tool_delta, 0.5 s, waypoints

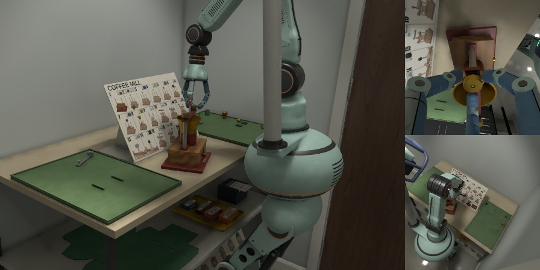R -14 360 1426, -3 98 -17, 71 -10 -70, 32, tips 0 -24 147, 20 12 146, -21 12 147. Base. Camera 563, 2 32 95, 100 -6 0

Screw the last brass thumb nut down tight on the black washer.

R500500500500500512476t500506499i495497499m507496498 B500500500
